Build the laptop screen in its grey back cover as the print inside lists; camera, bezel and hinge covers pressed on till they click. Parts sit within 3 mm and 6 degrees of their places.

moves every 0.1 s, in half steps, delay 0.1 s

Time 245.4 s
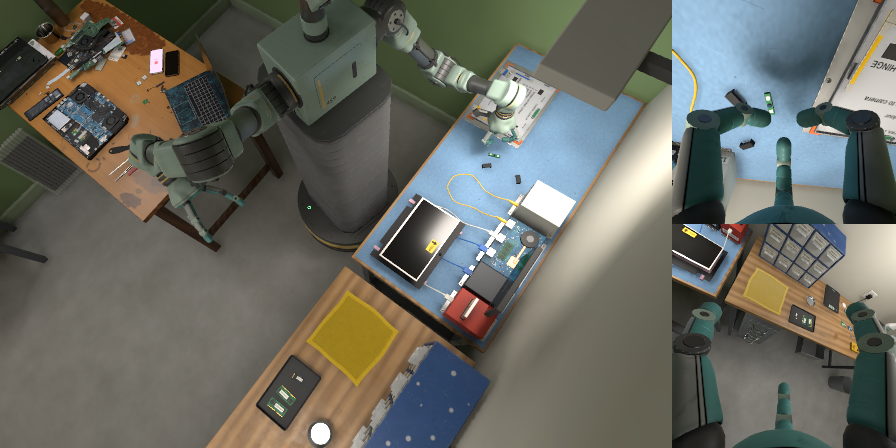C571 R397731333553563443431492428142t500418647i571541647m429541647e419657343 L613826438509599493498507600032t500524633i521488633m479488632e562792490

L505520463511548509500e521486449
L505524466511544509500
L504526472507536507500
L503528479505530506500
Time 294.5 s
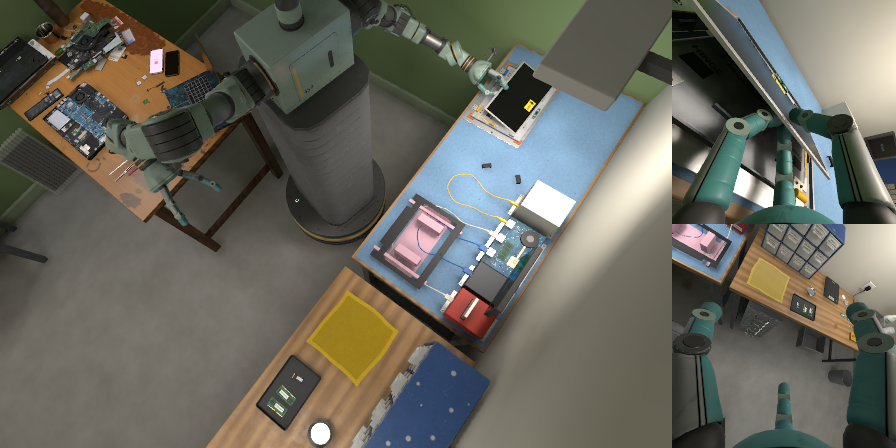C571 R379731344553563443431492428142t500418647i571541647m429541647e402657354 L628832497576520438511402482007t500516646i507494646m491495645e524785545

L499498501505498512500
L500500500509496522500i502500501m499500501
L499502499512494532500i501501501
L499506499514492536500t500501500i505499501m496498501
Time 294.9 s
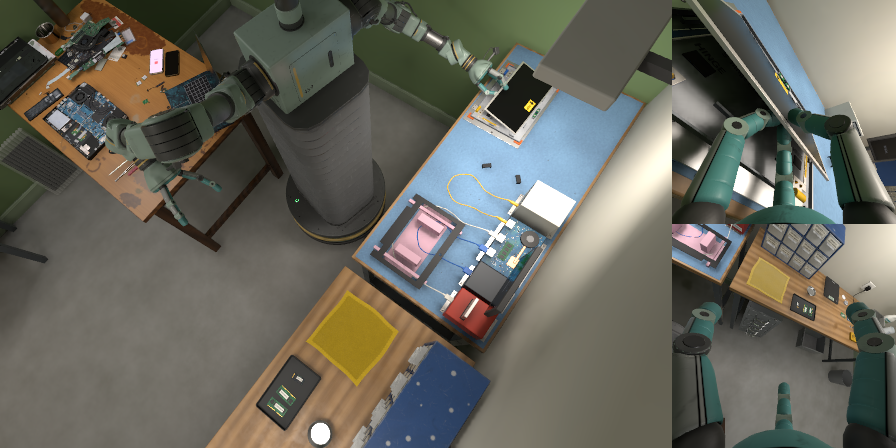C571 R379731344553563443431492428142t500418647i571541647m429541647e402657354 L628833497576526440517404480008t500514646i509493646m490494646e524783547

L497506500516494536500t500502501i507498501m495498501
L497508500519496534500t500504500i509497500m493497500
L499508501522498531500t500504501i508497500m493497501
L499508501522500531500t500504500i505498500m493497500
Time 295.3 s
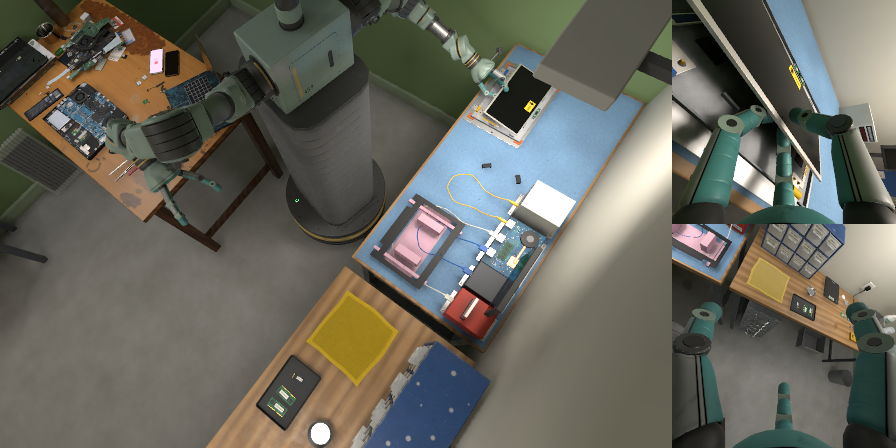C571 R379731344553563443431492428142t500418647i571541647m429541647e402657354 L628835496571544445535410473019t500516646i516491647m485491646e531773554

L499506501524500530500t500503500i502499500m494498500
L497504503522500528500t500505500i502498500m494498500
L496502501522500528500i502498500
L497500500521500527500t500504501i504498500m496499500
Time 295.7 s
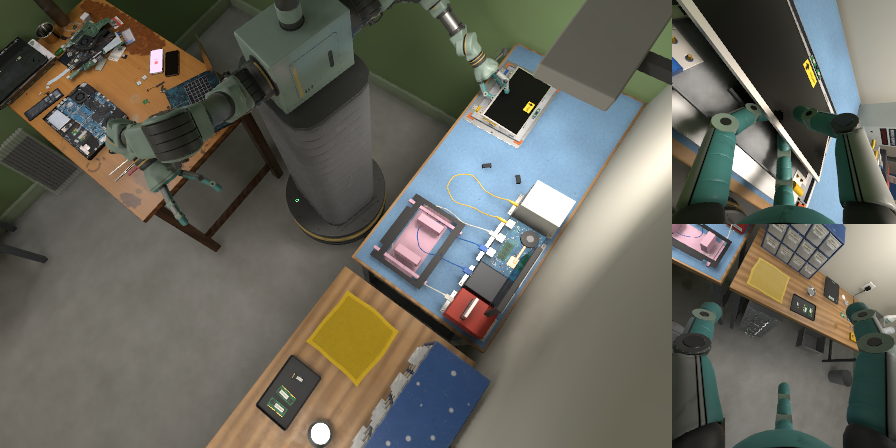C571 R379731344553563443431492428142t500418647i571541647m429541647e402657354 L628837496563560451548420463030t500521646i519489647m478487647e543759556

L499498499518500524500t500502500
L500496500516500521500t500503500m497499500
L500496500516500521500i501499500
L500496500516500521500
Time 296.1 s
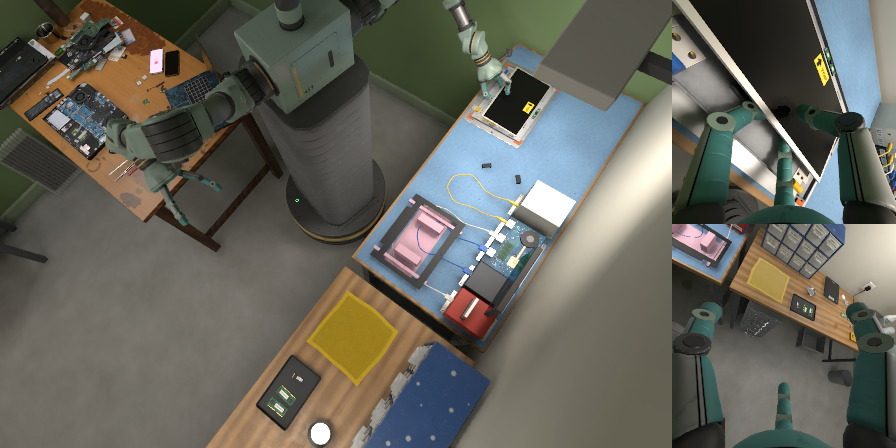C571 R379731344553563443431492428142t500418647i571541647m429541647e402657354 L628837496555572457557430456035t500525647i522488646m476488646e555746553

L499496501516500521500t500502500i502497500m497497500
L500496506516500518500
L500496508516500518500e537460467
L498496513515500516500i502497501m497498501
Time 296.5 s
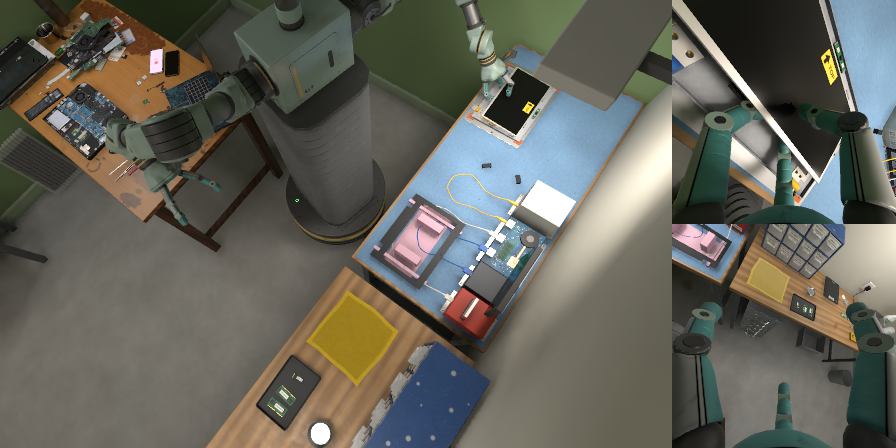C571 R379731344553563443431492428142t500418647i571541647m429541647e402657354 L628838495547580463563440451038t500527647i523487646m476486646e564737546

L492498512516500518500e523474477
L487498512514500519500m500498501e518478481
L482498510e514478485
L481498512m501498501e506486495
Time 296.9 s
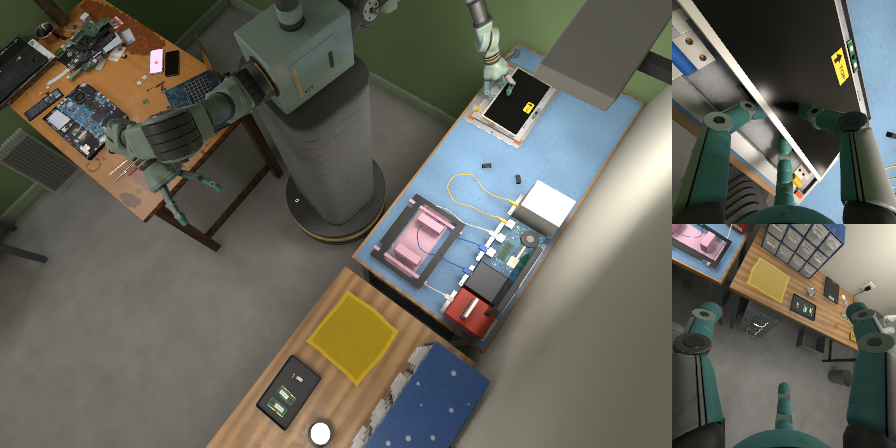C571 R379731344553563443431492428142t500418647i571541647m429541647e402657354 L628837497540586469568449447040t500527647i524486647m474486646e568732543

L479498513m501499501
L481496512m502499501
L485490508
L490480504
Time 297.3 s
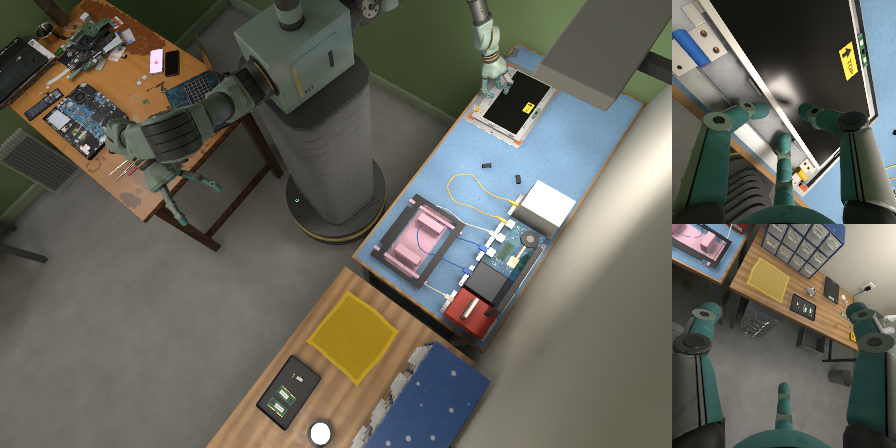C571 R379731344553563443431492428142t500418647i571541647m429541647e402657354 L625837499538588471570452446040t500527647i524486647m476486647e569730543

L496468501i499500500m501500500
L499454501i499501500
L497444500m500502499
L496440501
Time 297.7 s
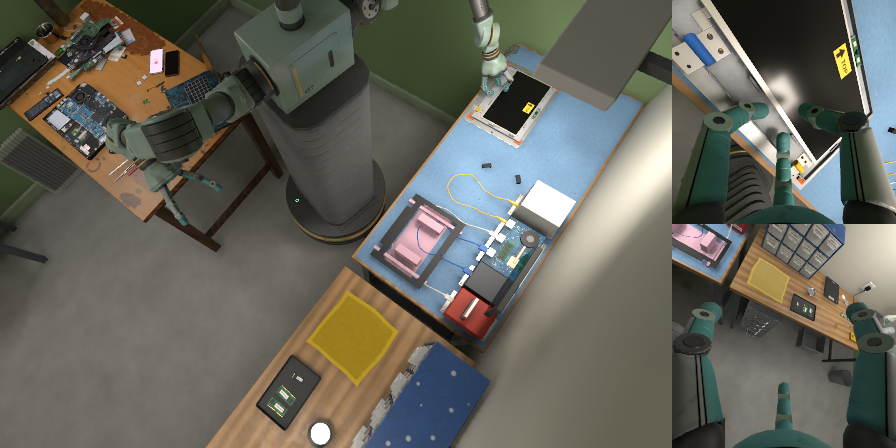C571 R379731344553563443431492428142t500418647i571541647m429541647e402657354 L625833499538588470570452446039t500527647i524485647m476485647e568727544

L496444501
L496454501
L497468500
L497480500
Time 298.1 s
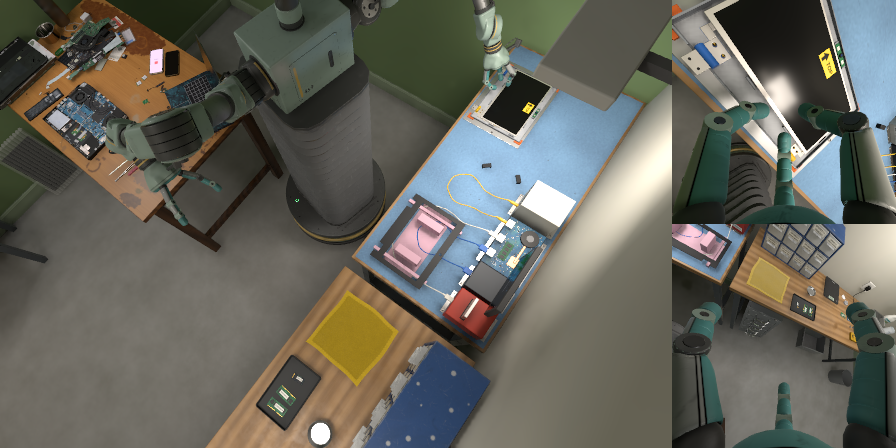C571 R379731344553563443431492428142t500418647i571541647m429541647e402657354 L624826499538588470570452446039t500527647i524486647m476487646e567721547

hold
hold
hold
L509496492
L519498483499500499500
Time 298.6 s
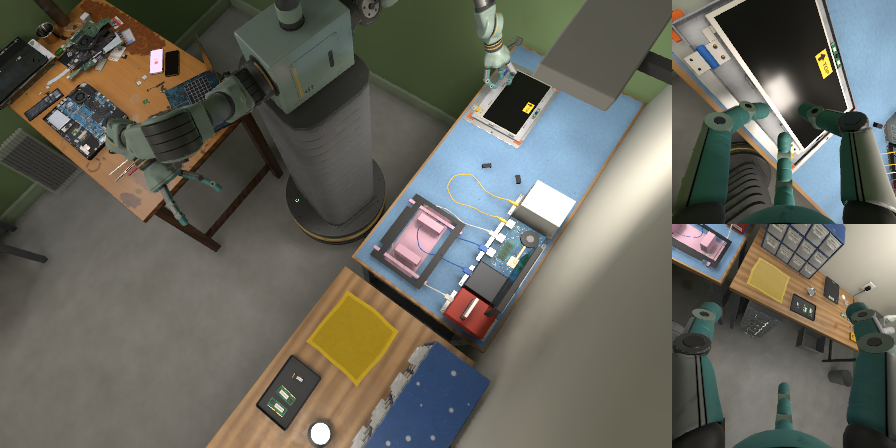C571 R379731344553563443431492428142t500418647i571541647m429541647e402657354 L624824499537588470570452446039t500527647i524486647m476487646e567719547

L536502471497500497500
L546510464495500494500
L555516459495500491500
L556522458494500490500
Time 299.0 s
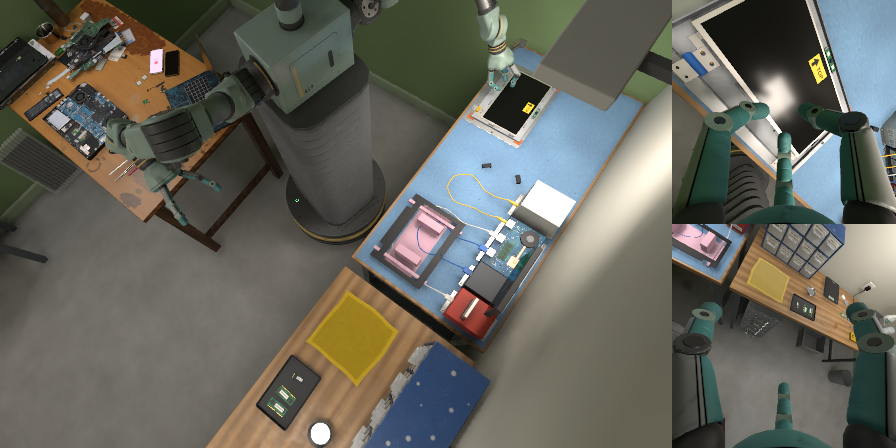C571 R379731344553563443431492428142t500418647i571541647m429541647e402657354 L629825496538587470569451447039t500527647i524486647m476487646e568723545

L555528459492500488500
L552532462492500488500
L541536468494500490500
L533534476495500491500
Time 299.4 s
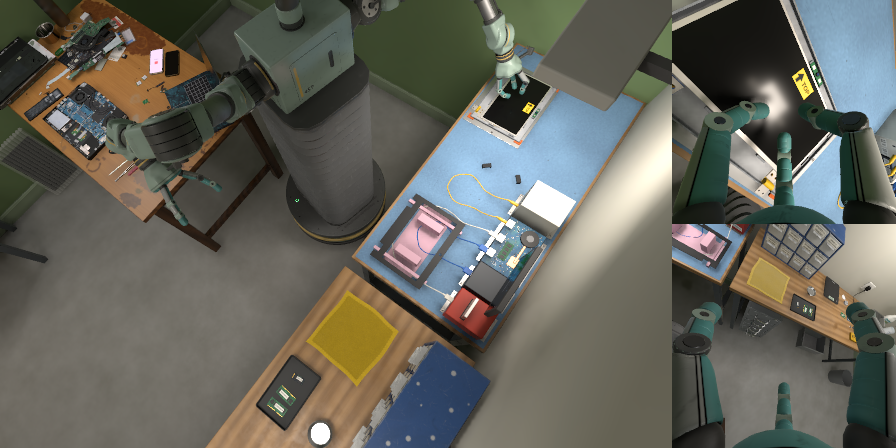C571 R379731344553563443431492428142t500418647i571541647m429541647e402657354 L637829490543584466566446449039t500527647i524486647m476487646e570731540

L522532486496498493500
L512526492
L504518496
L501512499499500499500
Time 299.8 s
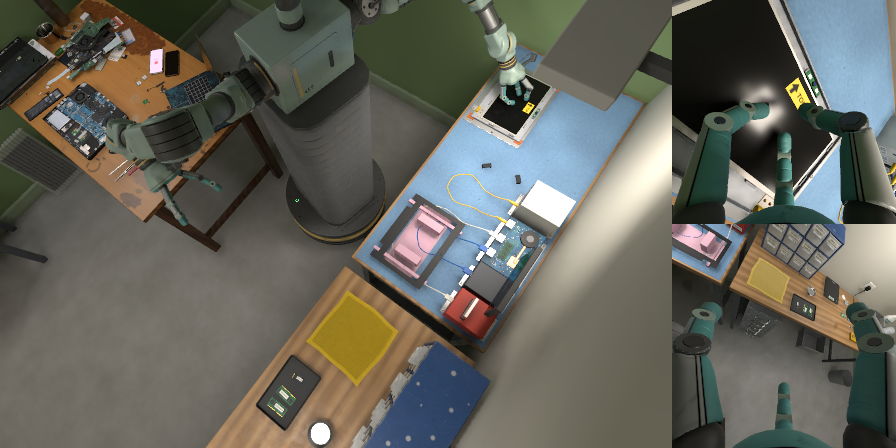C571 R379731344553563443431492428142t500418647i571541647m429541647e402657354 L642834487546581464564442450039t500527647i524486647m476487646e571738536

hold
hold
hold
hold
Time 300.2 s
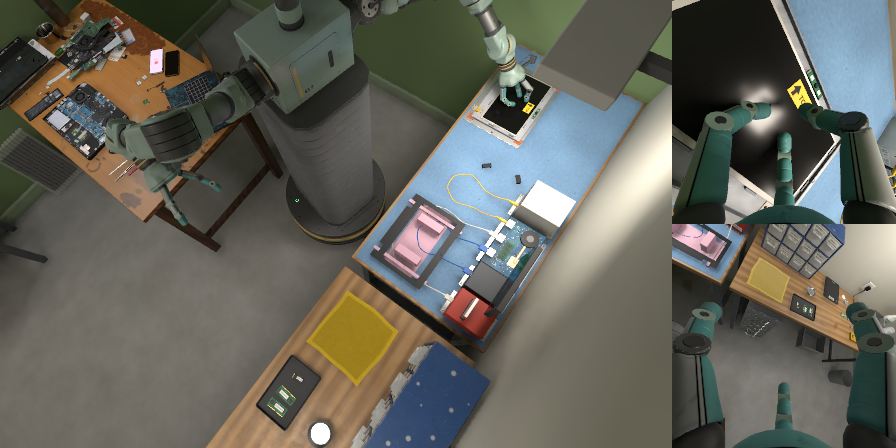C571 R379731344553563443431492428142t500418647i571541647m429541647e402657354 L642835486547581464564441451037t500527647i523488646m476487646e571740535

Lm500499501
Li501497501
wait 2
L494500500i502496501m500498500
L493500498
L492502497m500497500
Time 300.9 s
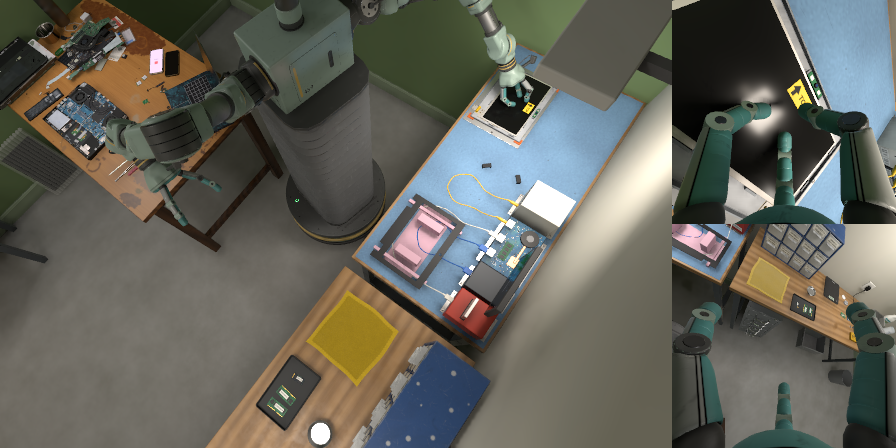C571 R379731344553563443431492428142t500418647i571541647m429541647e402657354 L642835486547581464564441451037t500527647i523488646m477487647e571740535

L492502497
L490502495i501496501m499498501
L490502495i501495501m498498501
L490502495i500495501
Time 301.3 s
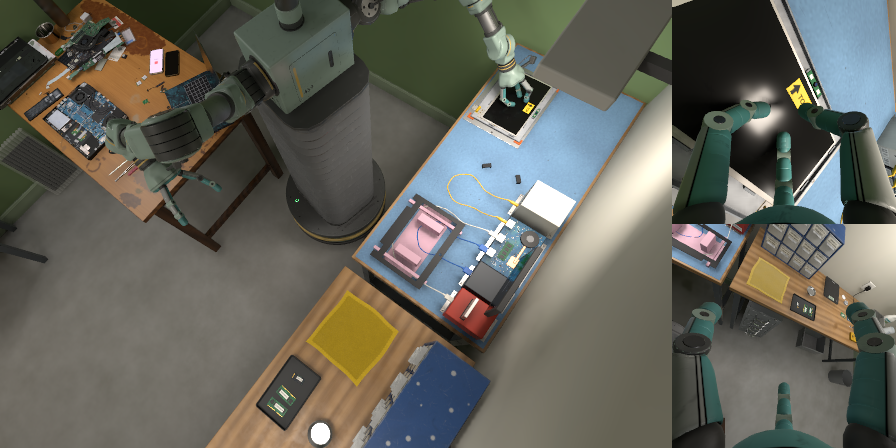C571 R379731344553563443431492428142t500418647i571541647m429541647e402657354 L642835486547581464564441451038t500527647i524488646m478487646e571739535

hold
Lm497498501
hold
Li499494501
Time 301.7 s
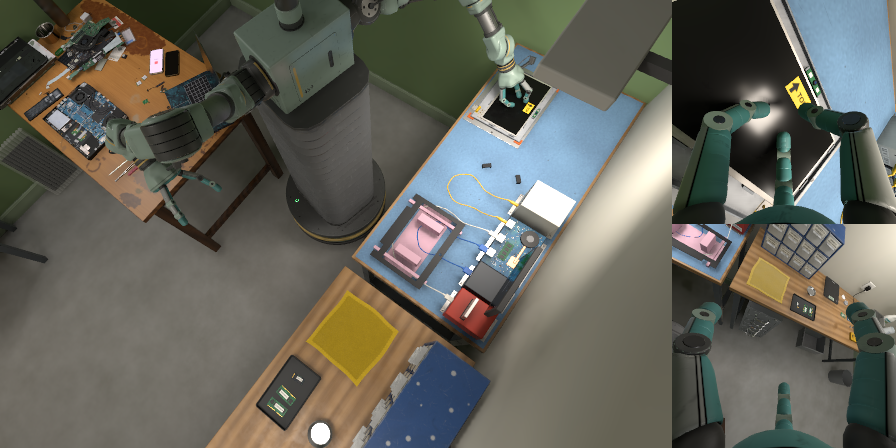C571 R379731344553563443431492428142t500418647i571541647m429541647e402657354 L642835485547581464564441451038t500527647i525487646m478487646e571739535

Lm497498501
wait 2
L496500498i499494501
L497496500
L499486501500498500500
L504474507499494501500
L516462521496486501500m501500500
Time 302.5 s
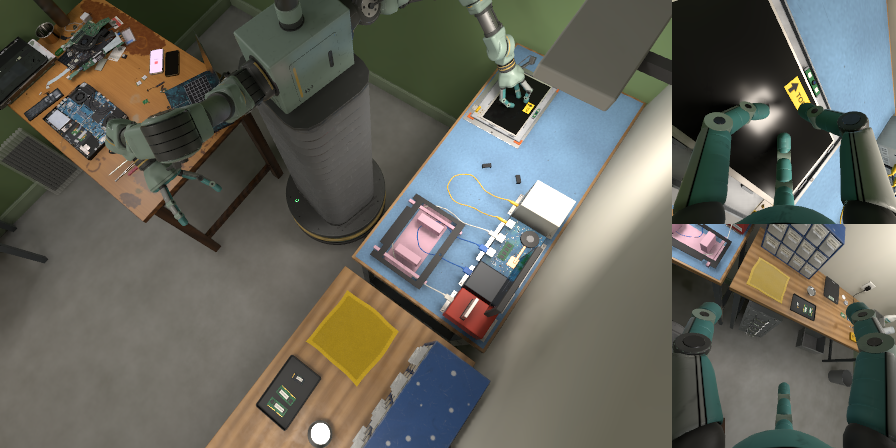C571 R379731344553563443431492428142t500418647i571541647m429541647e402657354 L642835485547581464564441451040t500527647i523485647m475485647e571739535

L530454537492478500500i501501500m501501499
L544456552489468499500i501504499m502501499
L553464565486460499500i501504499
L560476570483456499500i500503500
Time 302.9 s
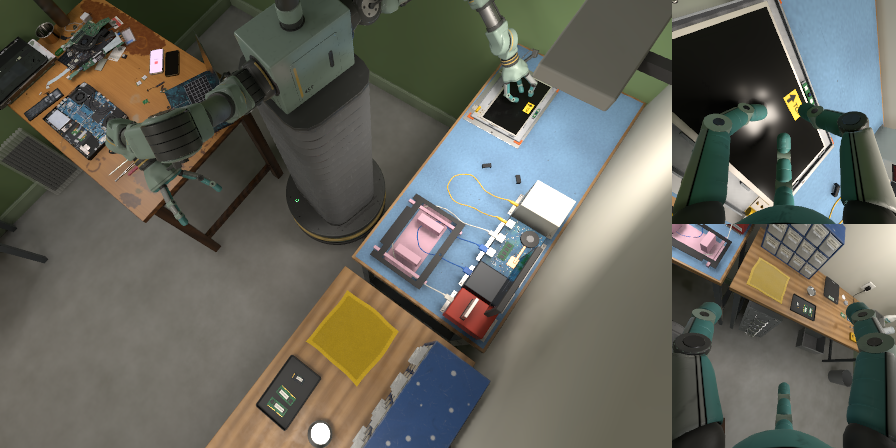C571 R379731344553563443431492428142t500418647i571541647m429541647e402657354 L645830489550580466568440458040t500527647i523483647m476486647e571736537

L564486574483454499500
L565496576482456498500i500501500
L565502573482456498500
L559508566483462499500
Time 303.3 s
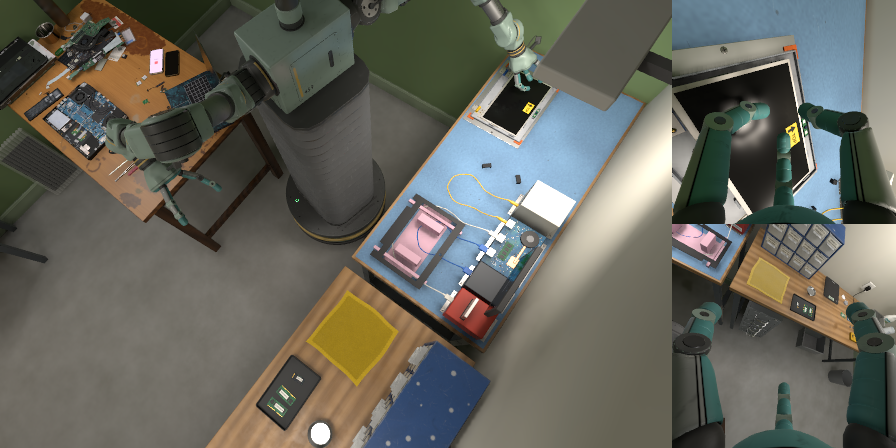C571 R379731344553563443431492428142t500418647i571541647m429541647e402657354 L655827500557577472575437480039t500527647i524486647m476486646e571736537

L548510557486468499500
L530514540489478499500
L515512526493486498500
hold
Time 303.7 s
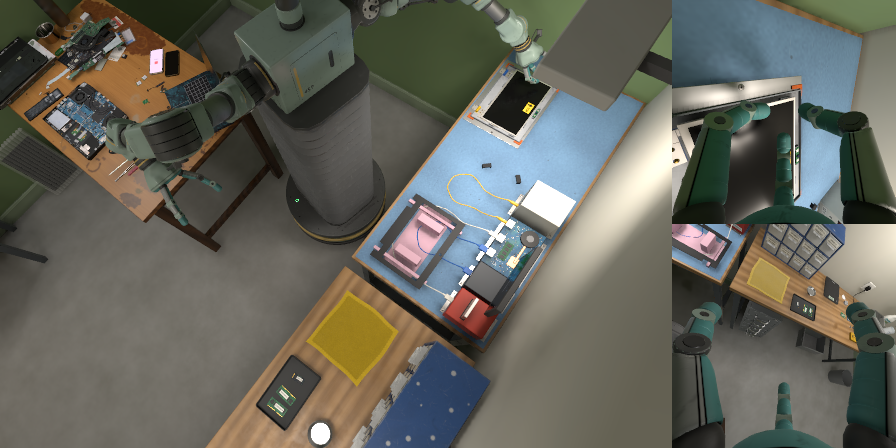C571 R379731344553563443431492428142t500418647i571541647m429541647e402657354 L663829509562575476577436499038t500527647i523487647m476486646e570744534

L501502507
hold
hold
hold
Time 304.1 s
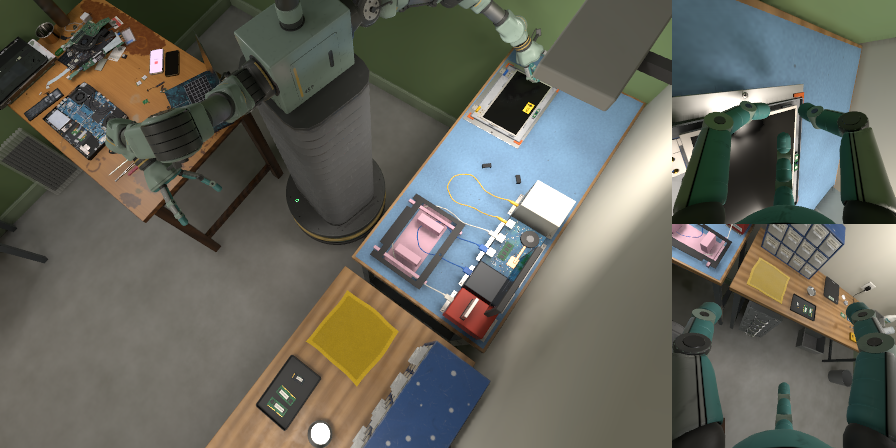C571 R379731344553563443431492428142t500418647i571541647m429541647e402657354 L664830511563574477577436502038t500527647i523487647m476486646e569747534

hold
L497502500
L496508498
L497514497e488538492
L497516500e482548492
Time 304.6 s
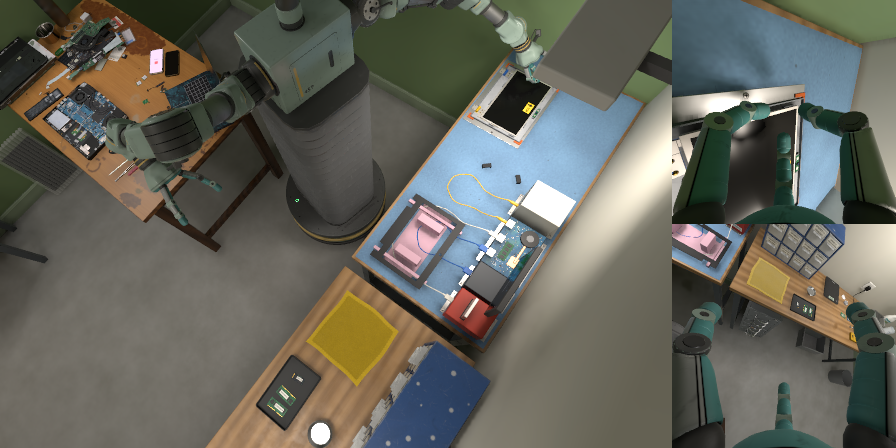C571 R379731344553563443431492428142t500418647i571541647m429541647e402657354 L664831510563574477577436502038t500527647i523487647m476486646e569748533

L496516501e479554492
L494516505e479552492
Le481544493
L497508505
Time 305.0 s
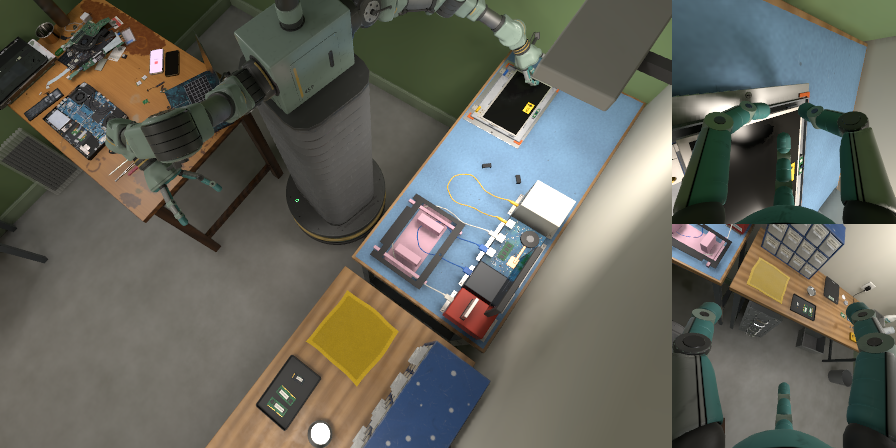C571 R379731344553563443431492428142t500418647i571541647m429541647e402657354 L664834510563574477577436502038t500527647i523487647m476486646e566755533

L496502501
L494500500
L493498495
L492498494
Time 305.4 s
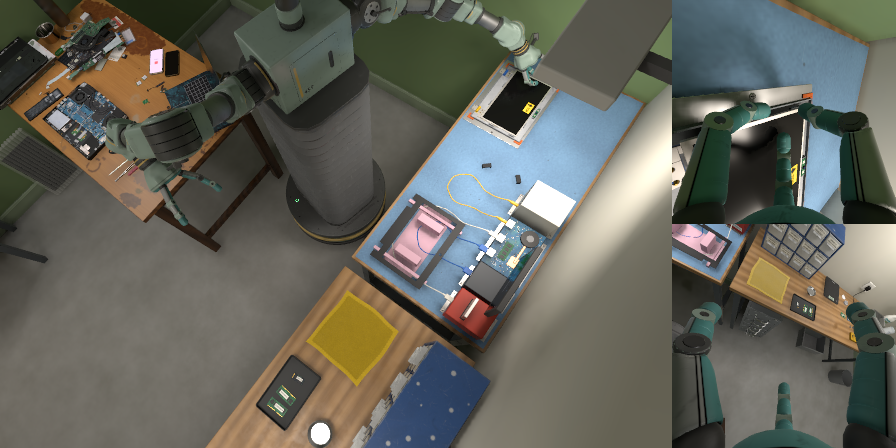C571 R379731344553563443431492428142t500418647i571541647m429541647e402657354 L664835510563574477577436502038t500527647i523487646m476486646e565758532

L492496494
L492496494i500498500
L492496497i500498501
L493496495i500498501
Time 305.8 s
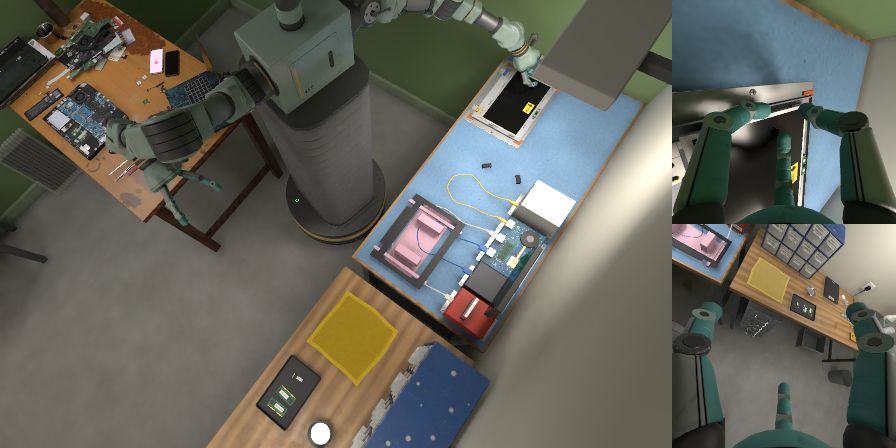C571 R379731344553563443431492428142t500418647i571541647m429541647e402657354 L663835509563574477576436502038t500527647i523487646m476486646e565758533

L495496497
hold
L496496498i500500499
hold
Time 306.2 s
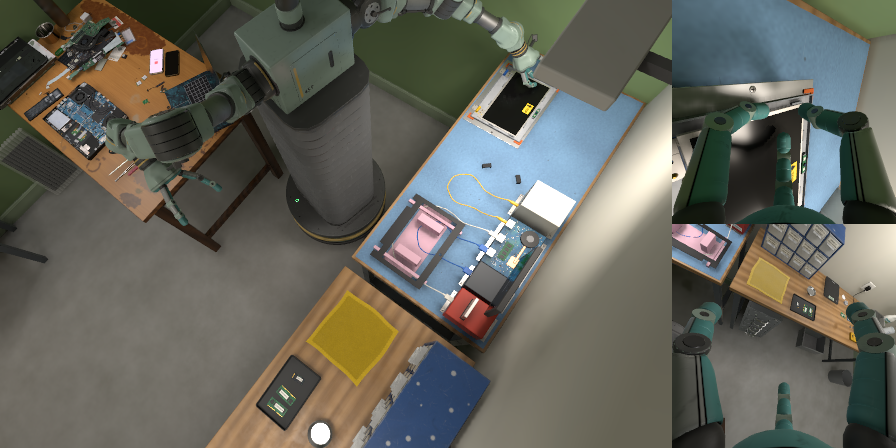C571 R379731344553563443431492428142t500418647i571541647m429541647e402657354 L663835509563574477576436502039t500527647i524486647m476486646e564757534

hold
hold
hold
L494486500
L489476497503504500500
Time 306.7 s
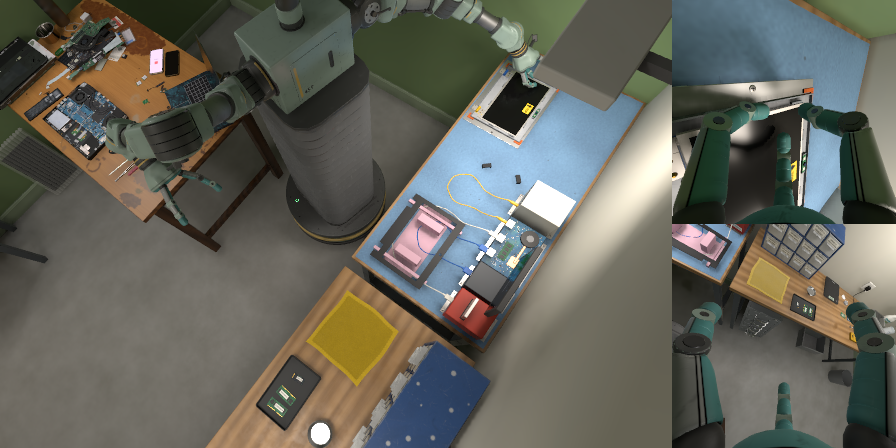C571 R379731344553563443431492428142t500418647i571541647m429541647e402657354 L662835509563574477576436502039t500527647i523486646m476486646e564757534

L475462493507510502500
L460454488514516504500
L443450484518524505500
L430452479521530505500
